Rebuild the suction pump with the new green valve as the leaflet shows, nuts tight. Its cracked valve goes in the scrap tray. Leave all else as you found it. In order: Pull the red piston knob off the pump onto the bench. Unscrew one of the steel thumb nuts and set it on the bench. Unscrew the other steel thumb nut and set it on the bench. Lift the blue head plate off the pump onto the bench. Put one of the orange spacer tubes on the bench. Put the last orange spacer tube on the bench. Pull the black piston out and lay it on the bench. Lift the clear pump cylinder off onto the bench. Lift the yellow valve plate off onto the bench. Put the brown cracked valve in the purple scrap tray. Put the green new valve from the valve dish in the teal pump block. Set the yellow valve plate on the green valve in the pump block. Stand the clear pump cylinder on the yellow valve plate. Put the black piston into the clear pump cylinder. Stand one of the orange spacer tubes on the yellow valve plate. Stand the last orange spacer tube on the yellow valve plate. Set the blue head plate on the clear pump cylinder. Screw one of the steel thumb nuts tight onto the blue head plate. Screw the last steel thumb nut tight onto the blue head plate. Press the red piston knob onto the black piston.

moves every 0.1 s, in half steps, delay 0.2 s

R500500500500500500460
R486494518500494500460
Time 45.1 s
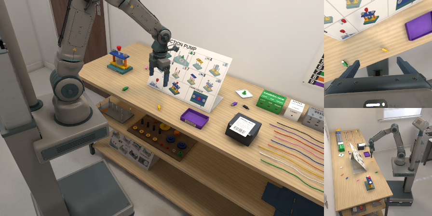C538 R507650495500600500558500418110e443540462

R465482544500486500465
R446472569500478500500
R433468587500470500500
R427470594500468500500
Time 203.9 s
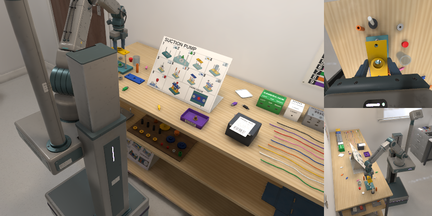C538 R446657587500600498560502580053e424557513

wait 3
R500506500
R498512500
R498512500
R500510500
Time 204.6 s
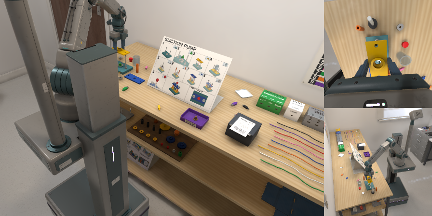C538 R446658587500600498560502580053e424558514

R500508498
R500510500
hold
hold
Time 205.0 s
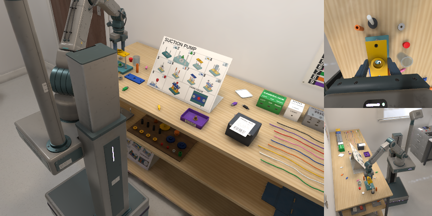C538 R446660587500600498560502580053e424558514

hold
R500524500
R500548500
R500566500
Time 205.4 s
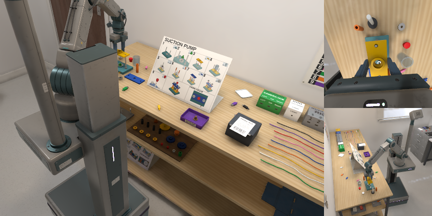C538 R446661587500600498560501580053e424559515

R500566500
R500562500
R500554500
R500534500
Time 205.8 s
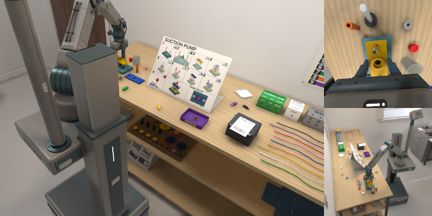C538 R446675587500600498560502580053e425564519

R500516500
R500506500
hold
hold
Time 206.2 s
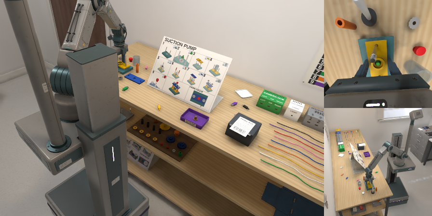C538 R446681587500600499559501580053e426567522

R500500500500500500500
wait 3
R500500500500500500512
hold
hold
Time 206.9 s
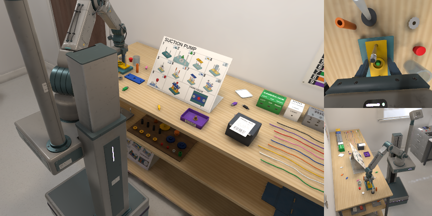C538 R446681587500600499559501580053e426567522

R500500500
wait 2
R502468500
R511438506
R544434527
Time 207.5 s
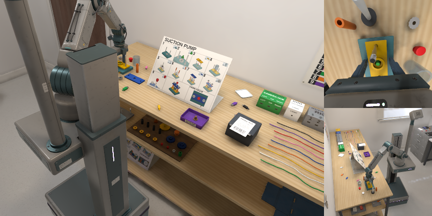C538 R446681587500600498559501580065e426567522

R578450549
R598468563
R596480561
R573498544
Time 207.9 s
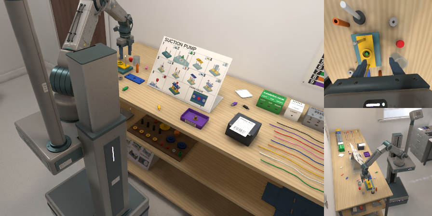C538 R458668595500600499560501580065e430567521

R543514529
R518516514
R506510503500500500500
R500504500
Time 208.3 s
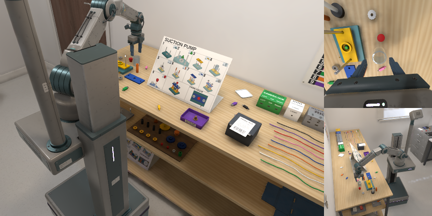C538 R471668603500600498560502580065e438578528

hold
hold
hold
R500524500
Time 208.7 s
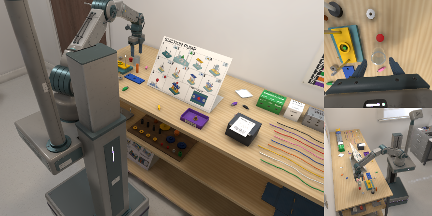C538 R471669604500600498560502580065e439580529

R500548502
R499550504
R498534502
R498520500
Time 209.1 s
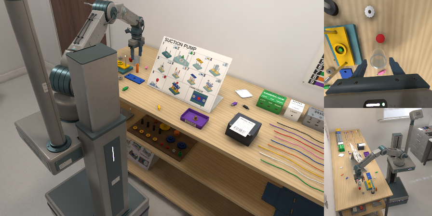C538 R471676604500600498559502580065e439582530

R500510500
hold
R500500500
R500500500500500500460
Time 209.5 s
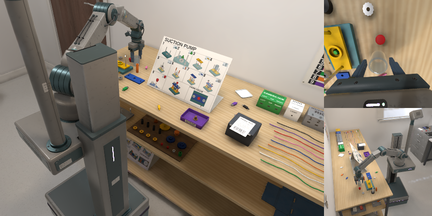C538 R471680604500600498559502580065e440584531

R500500500500500500460
R500500500500500500460
R500500500500500500490
R500500500500500500490
R500500500500500500490
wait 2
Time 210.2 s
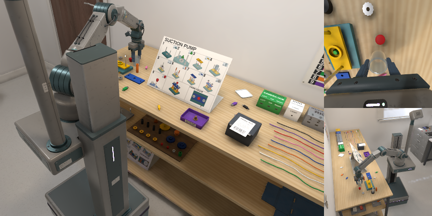C538 R471680604500600498559502580049e440584531

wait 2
R491466494
R478434486
R448428464
R419448444
R404460437
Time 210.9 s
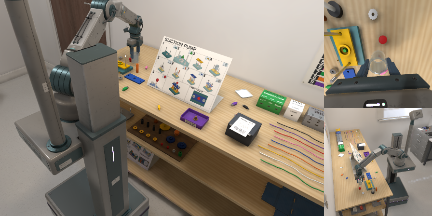C538 R468671602500600499560501580049e438579529

R408470438
R435494455
R466516475
R487520492
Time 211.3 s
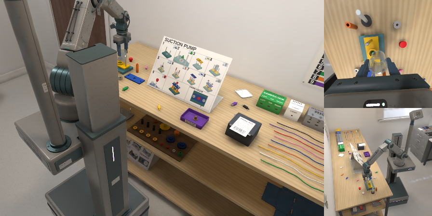C538 R449663589500600499559501580049e427562517

R496512497
hold
hold
hold
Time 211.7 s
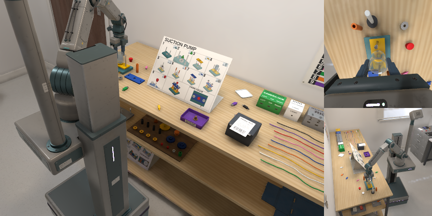C538 R446667587500600498559502580049e425561516

R500502500
R500506500
R500510500
R500510500
R500510500
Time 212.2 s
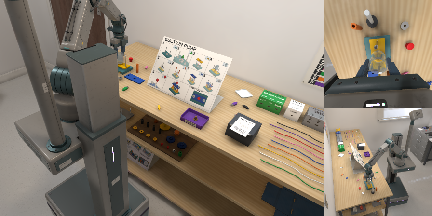C538 R446667587500600498559502580049e425561517

R500510500
R500510500
R500508500
R500506500
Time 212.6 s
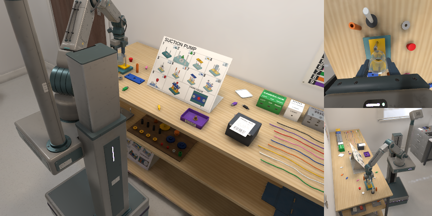C538 R446670587499600498559502580049e426562518

hold
hold
R500500500
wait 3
R500500500500500500511
hold
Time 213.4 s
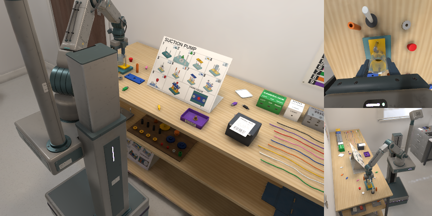C538 R446671587500600498559502580049e426562518

hold
hold
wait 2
R500472500
R498438500
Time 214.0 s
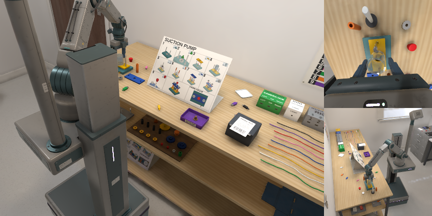C538 R446671587499600498559502580060e426562518

R496404501
R484396507
R450432529
R415484551500498500470
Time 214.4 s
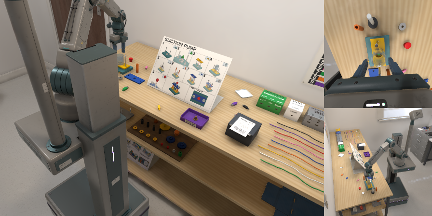C538 R446659587500600498560501580060e425558514

R399522562
R406536558500500500500
R434538538
R463536522
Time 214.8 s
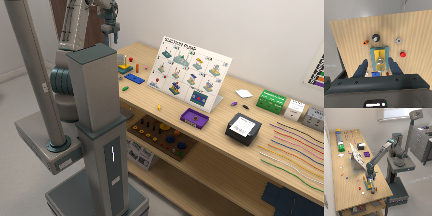C538 R430652597500600499559501581060e418560517

R486524510
R495512503
hold
hold
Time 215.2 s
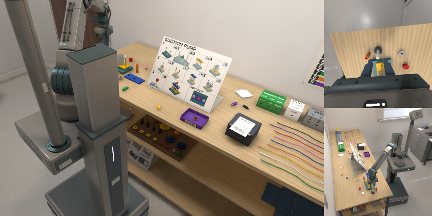C538 R421659602500600498559501581030e414566522

hold
R498528500
R498554502
R497556504
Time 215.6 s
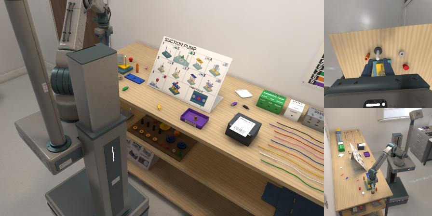C538 R421659603500600499559501581030e414566522

R498540502
R500524500
R500512500
R500504500
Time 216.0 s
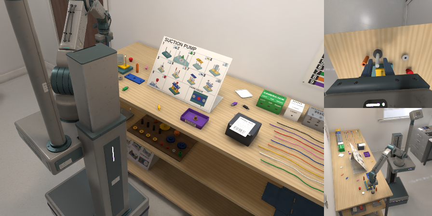C538 R420670603500600499559501581030e414570526

hold
hold
R500500500500500500470
hold
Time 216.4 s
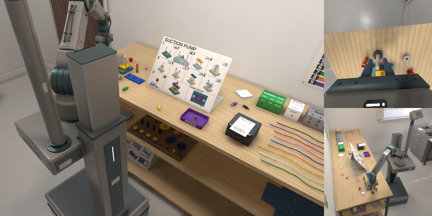C538 R420671603500600499559501581030e414570526

hold
hold
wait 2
R500464500
R500426500
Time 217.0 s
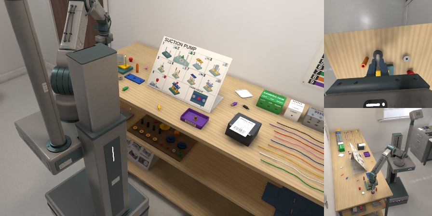C538 R420671603500600499559501581011e414570526

R503396496
R507386493
R527386485
R548398470
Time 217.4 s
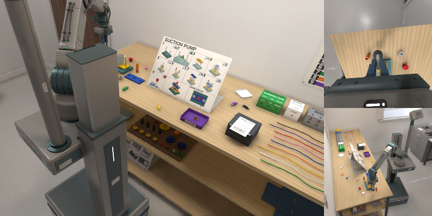C538 R420655603500600499559501581011e414565522

R573426457
R590458446
R590502446
R576536455
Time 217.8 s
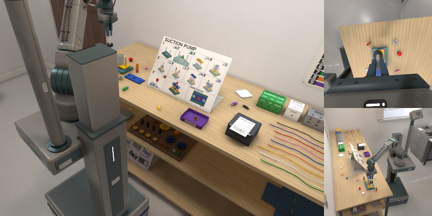C538 R432636595500600499559501581011e418557513

R546548474
R518544491
R500528498
R498514500
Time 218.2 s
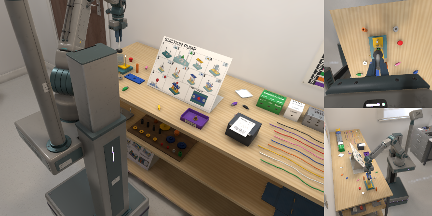C538 R446642587499600499559502581011e424553508

R500504500
hold
hold
hold
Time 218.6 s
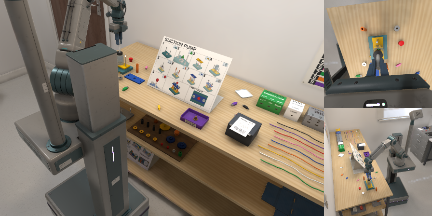C538 R446646587500600499559501581011e424554509

R500504500
R500510500
R500512500
R500510500
R500510500
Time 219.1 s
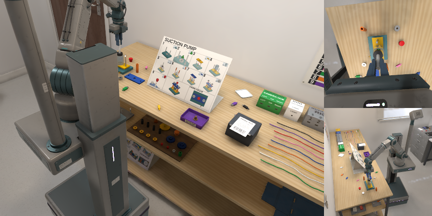C538 R446647587500600499559501581011e424554509

R500508500
R500510500
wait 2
R500498500
R500490500
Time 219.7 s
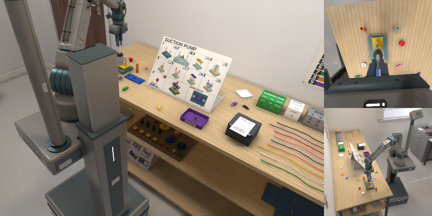C538 R446648587500600498559501581011e424555510

R500486500
R498488500
R500494500
R500498500
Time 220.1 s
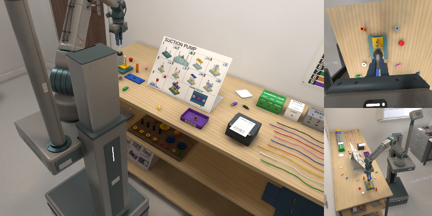C538 R446646587500600499559501581011e424554509

hold
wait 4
R500506500
R502510502
R502512502
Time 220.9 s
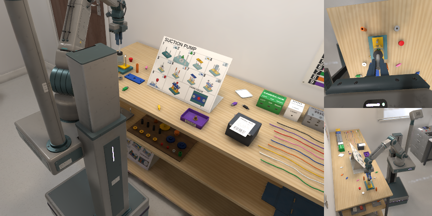C538 R446646587500600499559501581011e424554509

R500510500
R500510498
R500508500
hold
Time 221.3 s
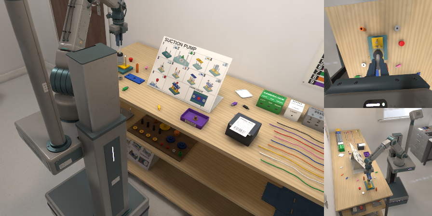C538 R446648587500600499559501581011e424555510

hold
hold
R500522500
R500546500
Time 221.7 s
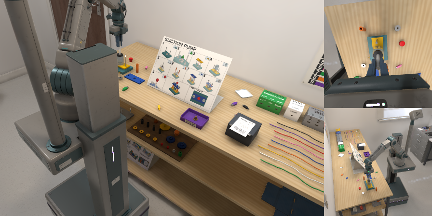C538 R446649587500600499559501581011e424555510

R500554500
R500544500
R500528500
R500516500
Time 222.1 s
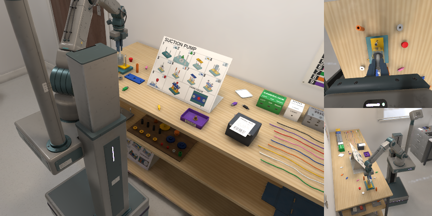C538 R446658588500600498559502581011e425557513

hold
hold
hold
R500502498500500500511
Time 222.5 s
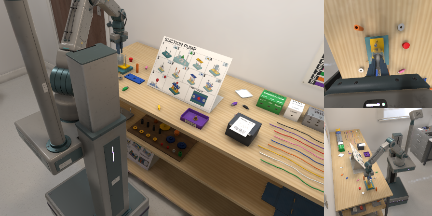C538 R446661588500600499559501581011e425559514

hold
R500502500
hold
R500500500
hold
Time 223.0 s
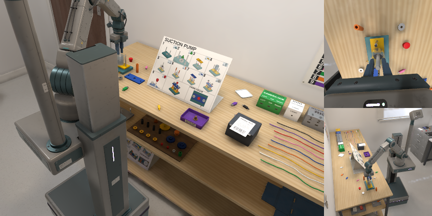C538 R446661587500600499559501581022e425559514

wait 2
R500472500
R498442500
R494414499
R484412501
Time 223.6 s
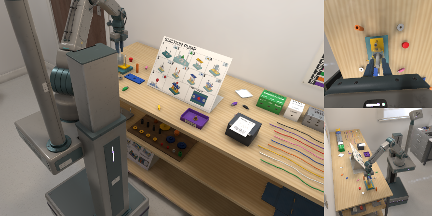C538 R446657588500600499559501581022e425558514

R454460506
R423524508498500500511
R409564509
R413574508
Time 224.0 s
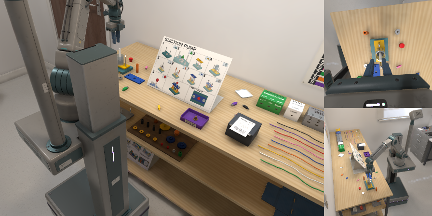C538 R439645588500600499559501581024e422553508

R420574505
R428572505
R452556505
R477538502
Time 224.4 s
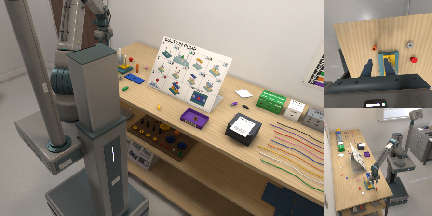C538 R421661590500600498559501581033e415557514

R494522501
R498512500
hold
R500500500
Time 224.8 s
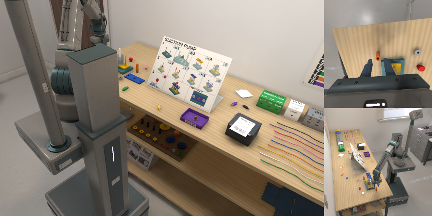C538 R416668590500600498559501581033e412561518

hold
hold
R500526500
R500550500
R500552500
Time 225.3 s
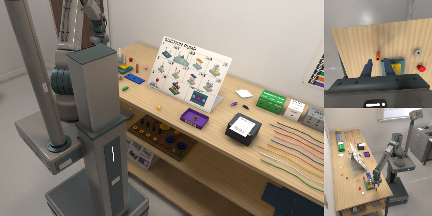C538 R416669590500600499559501581033e412561518

R500536500
R500520500
R500512500
hold
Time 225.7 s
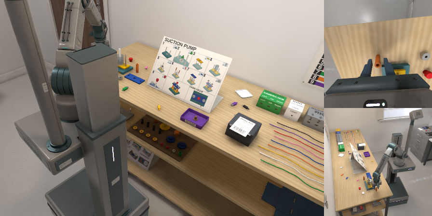C538 R416679590500600499559501581033e412565522

hold
R500498500500500500467
hold
R500500500
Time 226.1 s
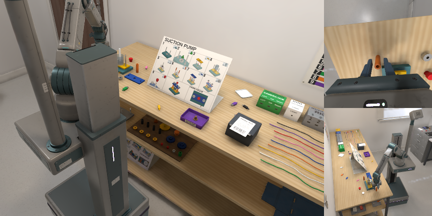C538 R416680590500600499559501581032e412566523

hold
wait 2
R500468500
R500432500
R506404499
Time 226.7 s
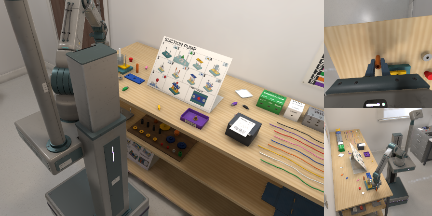C538 R416679590500600498559501581016e412566523

R518396503
R539398509
R561410511
R577430514
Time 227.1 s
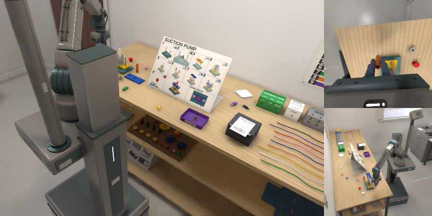C538 R419659591500600499559501581016e413558515

R580454517
R557488513
R527516507
R506520503
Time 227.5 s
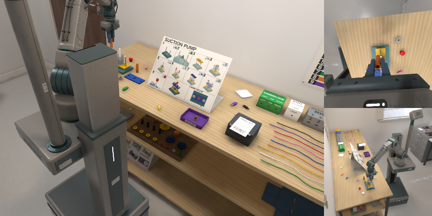C538 R434645594500600498559501581016e419557513

R500510500
R500504498502500500500
R500502500
hold
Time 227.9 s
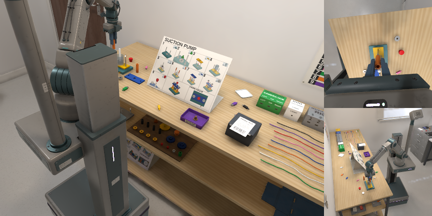C538 R436649595500600498559501581016e420558515

hold
R500506500
R500510500
R500512500
R500510500
